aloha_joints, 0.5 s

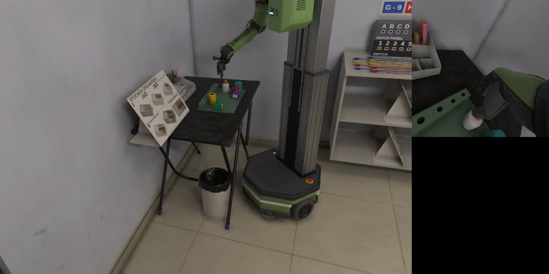R joints -34 41 110 -93 127, 196 -464 833, 3 -7 -100, -30 -95 6, 38, tips 14 21 125, 24 73 125, 7 73 126, -10 40 66. Torso joints 818. Base. Camera 1168 1352 1628, -35 -77 -53, -89 45 -6
[-0.601, 0.718, 1.924, -1.619, 2.217, 0.39, 0.014, 0.021, 0.125, 0.024, 0.073, 0.125, 0.007, 0.073, 0.126, -0.010, 0.040, 0.066, 0.818, 0.000, 0.000, 0.000]

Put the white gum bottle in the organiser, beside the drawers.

[-0.672, 0.689, 1.933, -1.560, 2.212, 0.39, 0.015, 0.020, 0.125, 0.024, 0.073, 0.125, 0.007, 0.074, 0.126, -0.010, 0.041, 0.065, 0.818, 0.000, 0.000, 0.000]
